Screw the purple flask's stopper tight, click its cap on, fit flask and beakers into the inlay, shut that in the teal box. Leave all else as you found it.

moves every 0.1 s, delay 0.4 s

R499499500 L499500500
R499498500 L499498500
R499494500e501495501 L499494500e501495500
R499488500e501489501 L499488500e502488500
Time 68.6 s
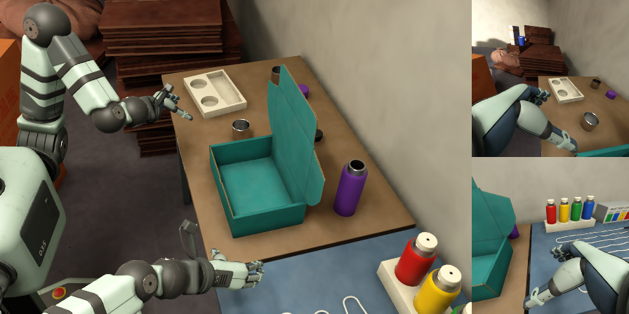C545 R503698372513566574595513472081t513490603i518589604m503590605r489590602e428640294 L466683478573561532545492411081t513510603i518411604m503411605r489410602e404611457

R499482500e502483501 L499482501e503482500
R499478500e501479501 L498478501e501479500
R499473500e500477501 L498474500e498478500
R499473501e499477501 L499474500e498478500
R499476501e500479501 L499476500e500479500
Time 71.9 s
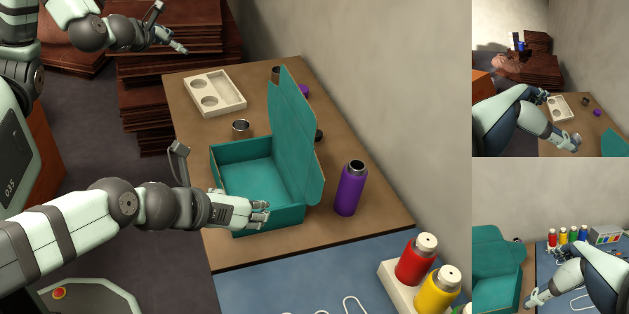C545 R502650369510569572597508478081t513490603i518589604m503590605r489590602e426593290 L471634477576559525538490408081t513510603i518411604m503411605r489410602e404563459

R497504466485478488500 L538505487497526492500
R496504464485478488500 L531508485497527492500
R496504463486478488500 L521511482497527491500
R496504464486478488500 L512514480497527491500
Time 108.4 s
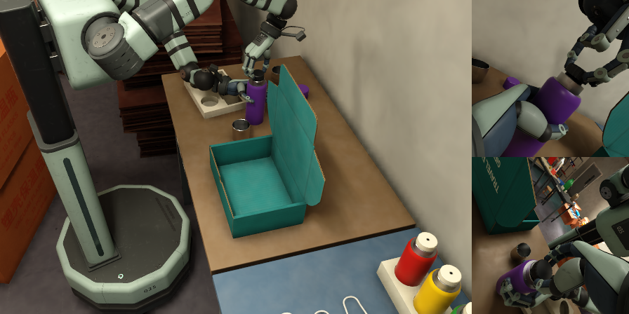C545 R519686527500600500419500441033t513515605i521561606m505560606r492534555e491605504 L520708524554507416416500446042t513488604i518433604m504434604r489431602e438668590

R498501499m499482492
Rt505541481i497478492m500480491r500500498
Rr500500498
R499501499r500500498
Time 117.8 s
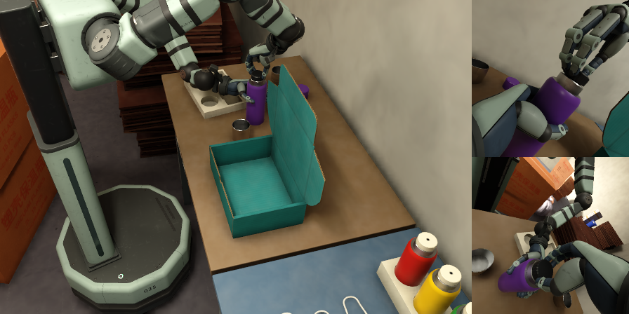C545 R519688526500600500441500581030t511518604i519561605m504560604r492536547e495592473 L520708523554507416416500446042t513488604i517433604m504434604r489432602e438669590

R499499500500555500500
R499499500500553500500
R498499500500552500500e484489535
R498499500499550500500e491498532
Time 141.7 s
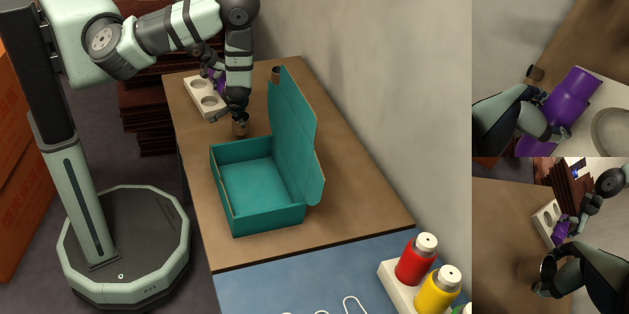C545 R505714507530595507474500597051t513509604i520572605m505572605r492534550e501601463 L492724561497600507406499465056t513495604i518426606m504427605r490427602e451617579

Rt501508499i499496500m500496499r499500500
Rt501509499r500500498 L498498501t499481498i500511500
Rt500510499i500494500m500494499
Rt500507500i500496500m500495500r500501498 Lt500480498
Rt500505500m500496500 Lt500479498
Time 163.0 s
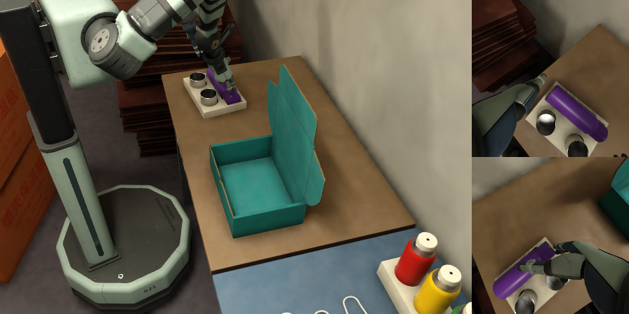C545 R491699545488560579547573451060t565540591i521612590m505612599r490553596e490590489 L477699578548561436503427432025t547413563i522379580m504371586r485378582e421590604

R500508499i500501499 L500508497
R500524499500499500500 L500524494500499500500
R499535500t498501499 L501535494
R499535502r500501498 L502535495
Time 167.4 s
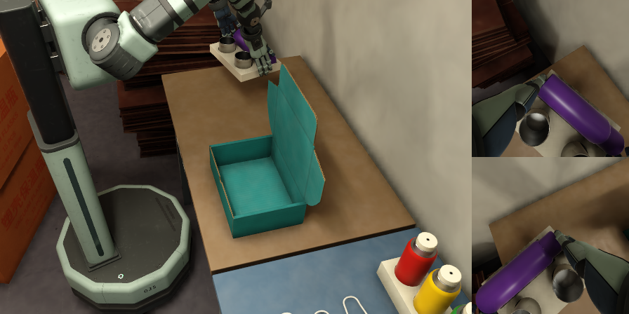C545 R517687562479558579551575458026t547587562i523622579m504629583r486623579e492592488 L505688581557558442511425435025t546413563i522379581m503372586r485378582e429591597

Li500508507m499505505 B449482454
Rm499494507r500489511 B444481450
Ri500490510 B444481450
Rm499494507 Li500509508 B450484454
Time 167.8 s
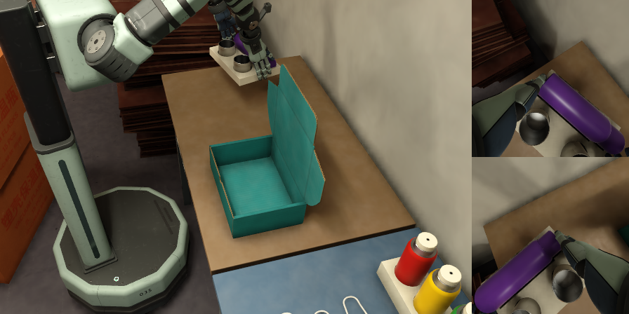C545 R515688551483559579548575455025t547587562i523621580m504629585r485623580e484592473 L504688571554558439508424435025t546413563i523379581m504371586r485378582e427590586

Rm499495506 B459486462
Rr500490509 B472491475
Rm499495505 B486495488
Rr500490510 Li500508508 B497495497
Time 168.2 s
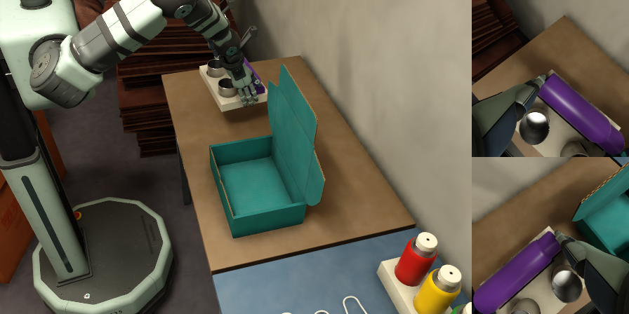C545 R503687513495558581542575449025t547587562i523620581m504628586r485622581e462592443 L495687534545559433499425434025t546413563i523380581m504371586r485378581e422591562

B501486500
B499474500
Rr500489510 B496461500
Lr501512511 B494451499
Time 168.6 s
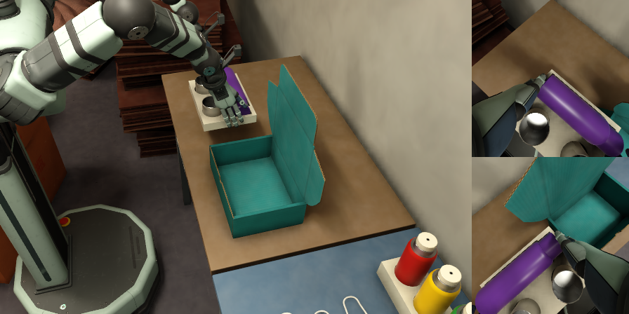C545 R496687498500558581538575446025t547587562i523620581m503629586r485622581e454592434 L489687520541559430494425434025t546413563i523380581m504371586r485378581e420591554

Rm500496505 Li500508509 B494443499
Ri499490510 Lm499505504 B494439499
Rm500496504 B494438499
Rm500495505 B494437499
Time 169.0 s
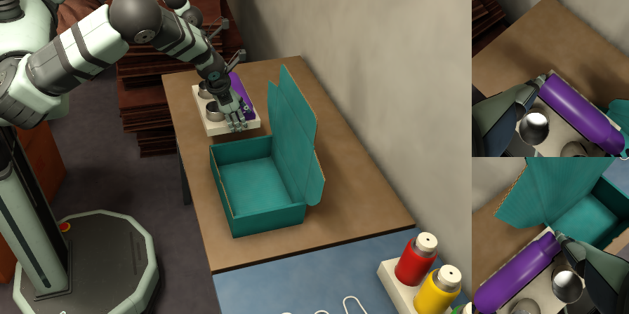C545 R499688488500559581538575446025t547587562i523620581m503628586r485622581e456592418 L492688510541558430495425434025t546413563i523380581m504371586r485378581e423591540

Rm500497503r500489511 Li500508508 B494440499
Rm500496504 Lm499504504 B494444499
Lr500513512 B495451499
B496460499
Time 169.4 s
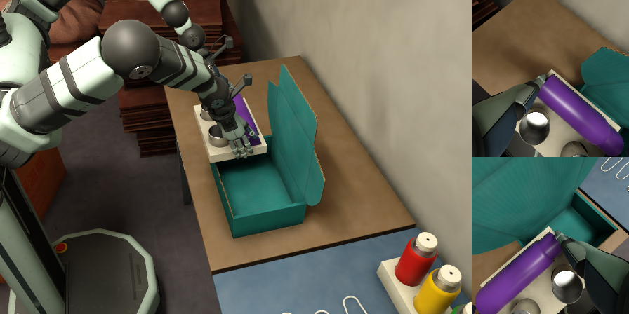C545 R503688461500558581538575446025t547587562i522620581m503629586r485622581e461592393 L497688483540559430494425434025t546413563i523379581m504372586r485378581e427591514

Ri500490509 B497471500
Lr501513512 B499483500
Rr500488511
Lm500503505
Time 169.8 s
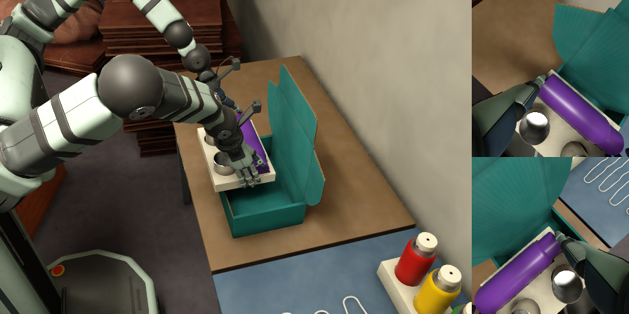C545 R507687437500558582538575446025t547587562i522621581m503629586r485622581e464592371 L500687459540559430494425434025t546413563i523379581m503372585r485378581e431591493

Li500509508
Lm500505505
Lm500507507
Rm500497503 Li500509509
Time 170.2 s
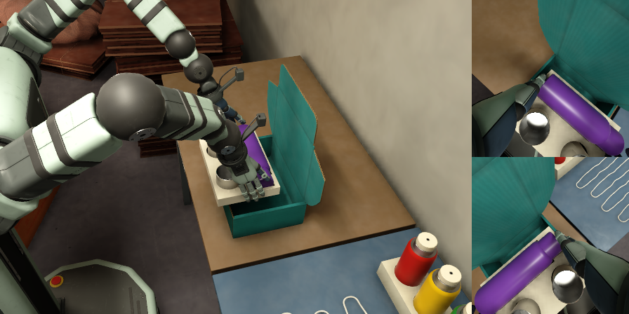C545 R508688432500558581538575446025t547587562i522620581m503628586r485622582e465592367 L502688453540559430494425434025t546413563i522379581m503372585r485378581e432591489

Li500508509m500504504
Ri500491510
hold
Rm501497503r501488511
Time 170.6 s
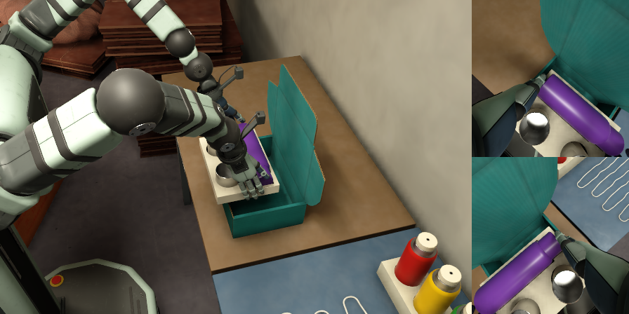C545 R508687432500558581538575446025t547587562i522620581m503628586r485622582e465592367 L501688454540559430494425434025t546413563i522380581m503372586r485378582e432591489

R495497511 L502497488i500509509
R501499514i501491509 L509500491
R509503518i500490509m500497504 L517503495
R514506521i500491508r500488511 L522506498
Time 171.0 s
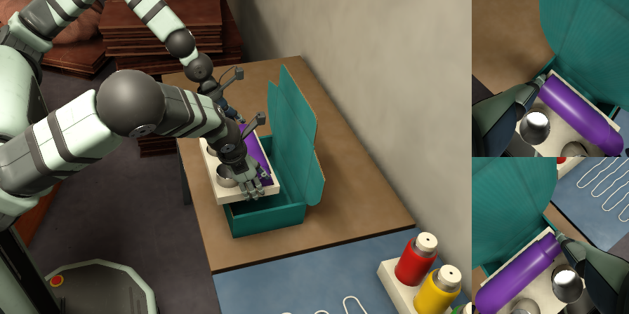C545 R508687432500558581538575446025t547587562i522621581m503629586r485622581e465592367 L501688454540559430494425434025t546413563i523379581m503371586r485378581e432591489

R516507521m500497503 L522507498i500509508
R512508520 L519508496r501513512
R506509517 L513509493i500508507m500503504
R501510514 L508511490
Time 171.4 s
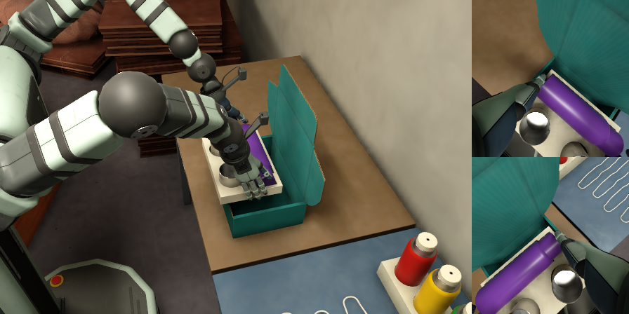C545 R512689434500558581538575446025t547587562i523620582m504629586r486622582e467596370 L505689456540559430494425434025t546413563i523379582m503372586r485378582e434594488

R497511512 L504511489
R495511512m500497504 L502512488i499509508m500503503
R494512512 L502513488i499509509m500504504
R495514512i499491509m500497503 L502515488m500503503
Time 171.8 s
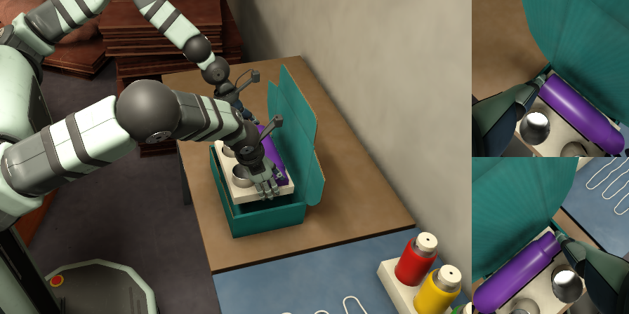C545 R518694437500558581538575446025t547587562i523620581m504628586r485622582e469602373 L512694459540558430494425434025t546413563i523380581m504371586r485378582e438600488

R494518511 L501518487
R494520511 L501520487
R494521512 L502521487i500508508
R495521512 L502521488
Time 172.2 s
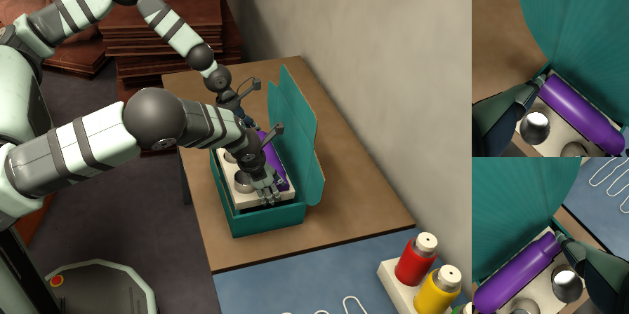C545 R519700437500558581538575446025t547587562i523620581m504629586r485622582e471606375 L512701459540558430494425434025t546413563i523380581m504371586r485378582e440605488

R495519512 L501520488
R494515511m500497504 L501515487
R494509511 L501509487i499508508
R494504511m500497503 L502505487496502498500m500503502
